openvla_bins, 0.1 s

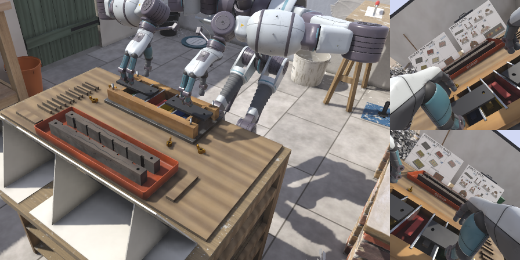R -215 -205 1303, -9 84 54, -57 40 -72, 72, tips 21 12 153, 30 104 155, 6 104 155. L -3 -120 1195, -8 83 55, 57 -42 71, 72, tips 21 -12 153, 30 -103 154, 6 -104 155. Base. Camera 1571, 4 -80 -60

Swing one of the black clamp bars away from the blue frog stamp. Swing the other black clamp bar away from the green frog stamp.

127 130 132 127 128 128 154 128 128 128 128 128 128 128 128 128 124 131 132 128 128 128 154 128 128 128 128 128 128 128 128 128 128 128 128
